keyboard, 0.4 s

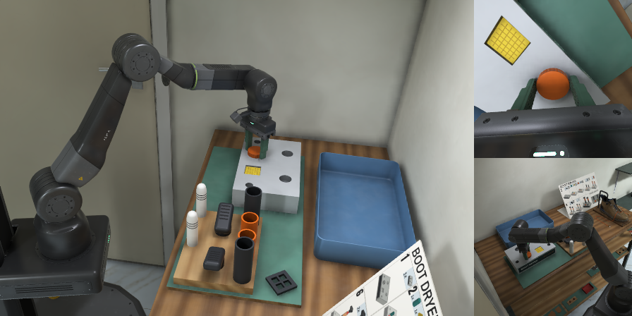R 96 781 1230, 0 100 0, -66 0 75, 55. Base. Camera 1673, 3 55 83, 100 -5 0

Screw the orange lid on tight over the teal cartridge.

> q6 z8
